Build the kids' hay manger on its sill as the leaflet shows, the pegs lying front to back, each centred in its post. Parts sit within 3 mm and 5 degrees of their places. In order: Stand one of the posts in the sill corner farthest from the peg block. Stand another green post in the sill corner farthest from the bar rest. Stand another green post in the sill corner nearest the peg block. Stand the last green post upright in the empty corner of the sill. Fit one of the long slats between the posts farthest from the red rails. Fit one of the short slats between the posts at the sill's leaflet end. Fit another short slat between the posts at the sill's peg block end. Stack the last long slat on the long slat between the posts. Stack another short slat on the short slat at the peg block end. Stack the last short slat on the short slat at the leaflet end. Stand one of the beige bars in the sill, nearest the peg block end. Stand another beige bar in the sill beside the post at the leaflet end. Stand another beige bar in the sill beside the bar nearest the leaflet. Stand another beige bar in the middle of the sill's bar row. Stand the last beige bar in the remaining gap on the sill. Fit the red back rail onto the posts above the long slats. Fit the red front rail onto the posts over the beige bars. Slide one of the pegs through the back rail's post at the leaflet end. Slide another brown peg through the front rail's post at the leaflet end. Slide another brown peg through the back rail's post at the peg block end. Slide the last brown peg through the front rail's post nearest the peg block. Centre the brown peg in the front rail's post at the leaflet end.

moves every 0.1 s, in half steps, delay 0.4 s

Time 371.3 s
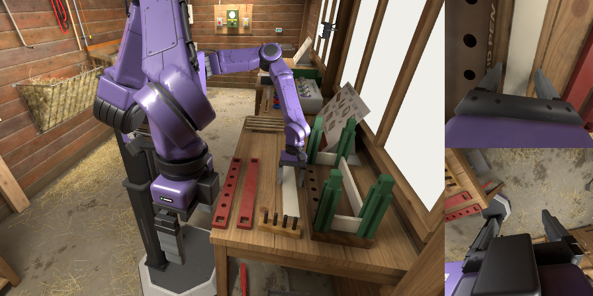C532 R488580316500600500467500406094e468491390 L565655431495597475402499518068e549548507

hold
L500500500500500500500
hold
L500494500
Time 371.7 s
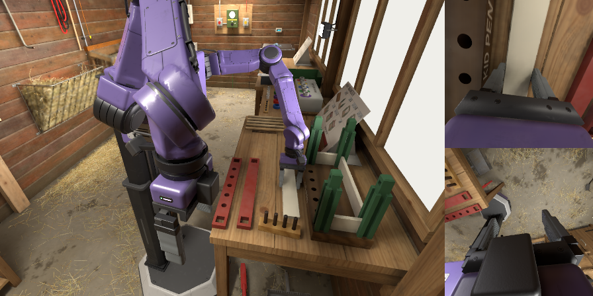C532 R487580316500600500467500406094e468491390 L565657430495597474402499518055e549550506

L498482501500500500490
L500462500
L498442501
L500426500e493450514
L498420501
L500436500
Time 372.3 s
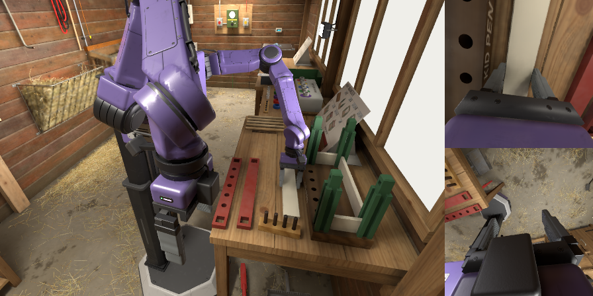C532 R488580316500600500467500406094e468491390 L565655430495597474402499518055e549549507

hold
hold
hold
hold
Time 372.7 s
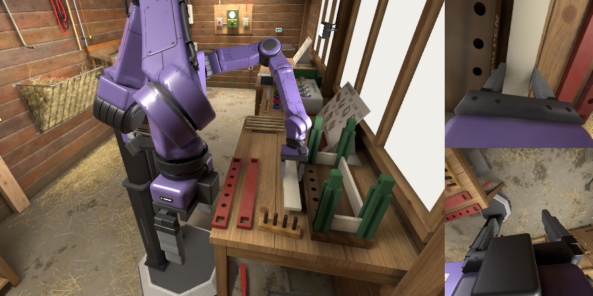C532 R487580316500600500467500406094e468491390 L565646430495597474402500519055e548544509

hold
L497466488498498496500
L492434477496498491500
L491390460492500482500
L490364452487502471500
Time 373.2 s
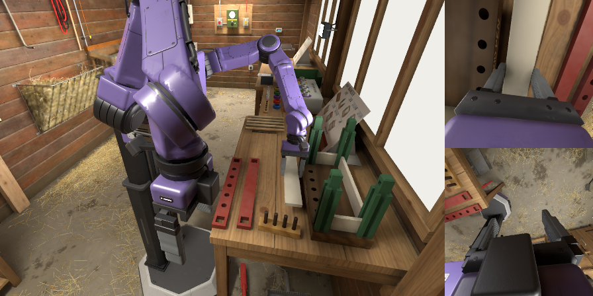C532 R488580316500600500467500406094e468491390 L565643430495597475402499519055e548541510

L496344445484504459500
L501338447480504450500
L512340449478504440500e433380497
L524346455476506432500e425386489
